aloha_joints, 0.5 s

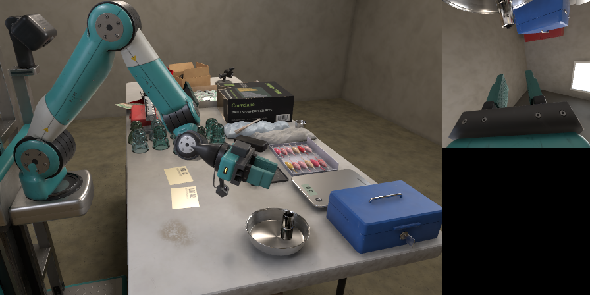R joints 13 30 127 31 -48 -151, 720 -318 173, 81 -54 -23, 55 83 -1, 35. Torso joints 531. Camera 455 -920 538, 23 88 -42, 97 -25 0
[0.223, 0.516, 2.224, 0.548, -0.846, -2.633, 0.37, 0.531]

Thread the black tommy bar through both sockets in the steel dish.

[0.224, 0.480, 2.234, 0.514, -0.798, -2.662, 0.37, 0.531]
